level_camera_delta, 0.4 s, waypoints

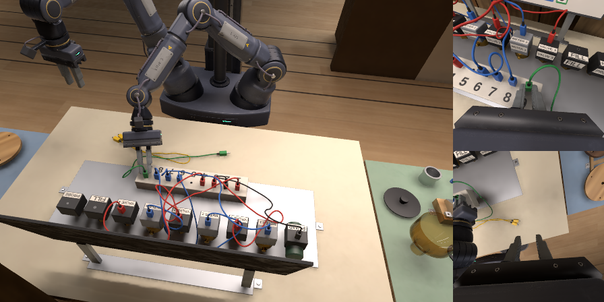R -445 543 742, 0 100 1, -94 0 34, 31. L -231 731 555, 9 70 -71, -99 0 -11, 13. Base. Camera 797, 2 75 66, 100 -3 0

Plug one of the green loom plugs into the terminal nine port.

R500500500 L500509500501500500487 B500500500
